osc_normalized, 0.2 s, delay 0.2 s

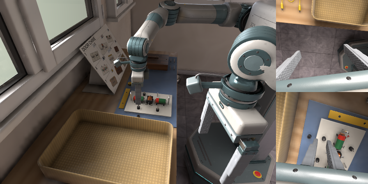R 665 97 830, 0 0 -100, -12 -99 0, 26. L 503 486 975, 0 0 -100, 0 -100 0, 128. Base. Camera 704 732 1351, -5 -80 -60, -100 6 0

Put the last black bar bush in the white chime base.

[0.005, 0.043, -0.024, -0.001, 0.004, 0.213, 0.64, 0.000, 0.000, 0.000, 0.000, 0.000, 0.000, -1.00, 0.000, 0.000, 0.000]
